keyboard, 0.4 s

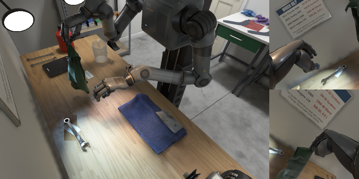R -295 426 732, -27 94 -19, -77 -33 -54, 0, tips 17 51 119, 24 56 124, 6 57 126, -13 50 121. L -140 581 528, -60 78 -19, 66 62 42, 30, tips 17 -24 124, 26 -70 125, 6 -70 124, -15 -70 121. Base. Camera 829, 2 71 70, 100 -3 0

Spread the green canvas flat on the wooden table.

-
